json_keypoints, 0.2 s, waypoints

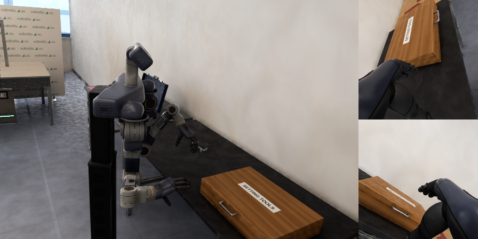R 290 -299 1058, 63 39 -67, 57 35 74, 96, tips 15 -12 123, 21 104 125, 4 106 125, -12 107 122, -28 103 103. L 315 163 1052, 0 0 -100, -84 54 0, 96, tips 15 12 123, 21 -105 124, 4 -106 126, -12 -107 122, -27 -103 103. Base. Camera 272 -1361 1799, 0 94 -35, 100 3 8
{"right": {"points": [213.6, -345.0, 1138.5, 256.4, -318.7, 1015.0, 323.0, -278.6, 1101.0], "thumb": [15.2, -12.2, 122.8], "index": [21.0, 104.3, 124.7], "middle": [3.8, 106.2, 125.4], "ring": [-12.1, 106.9, 121.7], "little": [-27.7, 102.7, 103.2]}, "left": {"points": [315.5, 163.6, 1172.1, 266.6, 194.5, 1052.0, 364.1, 131.6, 1052.2], "thumb": [14.6, 12.3, 122.9], "index": [21.0, -105.4, 124.3], "middle": [3.8, -106.2, 125.5], "ring": [-12.4, -107.1, 122.0], "little": [-27.4, -103.0, 102.9]}, "base": [0.0, 0.0, 0.000]}

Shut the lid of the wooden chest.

{"right": {"points": [218.9, -342.9, 1137.8, 261.3, -316.8, 1014.1, 328.1, -276.5, 1099.9], "thumb": [15.3, -12.3, 122.7], "index": [21.0, 105.6, 124.8], "middle": [3.8, 106.4, 125.4], "ring": [-12.0, 107.1, 121.6], "little": [-27.3, 103.8, 102.5]}, "left": {"points": [321.0, 165.7, 1170.2, 271.6, 196.4, 1050.3, 369.1, 133.5, 1050.1], "thumb": [14.6, 12.5, 123.0], "index": [20.9, -105.4, 124.4], "middle": [3.8, -106.4, 125.5], "ring": [-12.4, -107.3, 121.9], "little": [-27.7, -105.0, 102.6]}, "base": [0.4, 0.4, 0.000]}
